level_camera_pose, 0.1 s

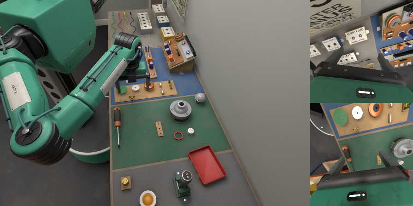R -88 540 507, 0 100 -1, 99 0 14, 110. L 80 441 1135, 0 100 0, -31 0 -95, 110. Base. Camera 1497, 0 78 62, 100 0 0
R478635377500600499599500514110 L520610534500600500469500405110 B500500500

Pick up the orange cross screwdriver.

R477635376500600499599500514110 L520611534
